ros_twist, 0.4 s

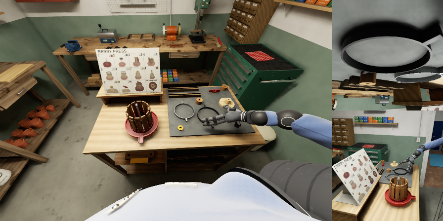R 542 -433 929, 67 41 -62, -48 88 6, 152, tips 0 -119 156, 15 117 161, -15 119 160. Base. Head -10 50. Camera 127 -23 1540, 63 -11 -77, -18 -98 -1

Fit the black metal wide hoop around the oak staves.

twist: {linear: {x: 0.028, y: 0.015, z: -0.077}, angular: {x: 0.13, y: -0.21, z: -0.02}}
gripper: {position: 0.152}
thumb: {thumb_x: 0.000, thumb_y: 0.000, thumb_z: 0.000}
index: {index_x: 0.000, index_y: 0.000, index_z: 0.000}
middle: {middle_x: 0.000, middle_y: 0.000, middle_z: 0.000}
cmd_vel: {linear: {x: 0.000, y: 0.000}, angular: {z: 0.003}}
head: {pan: 0.00, tilt: 0.00}
